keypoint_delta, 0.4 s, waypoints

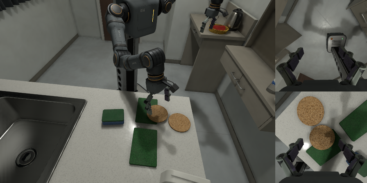R 111 498 416, 19 96 -21, -74 0 -67, 106. L 503 391 1046, 0 100 0, -78 0 -63, 106. Camera 553, 2 70 72, 100 -3 0

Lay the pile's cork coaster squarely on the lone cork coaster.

R497542497496500496503500503 L500500500500500501500500501
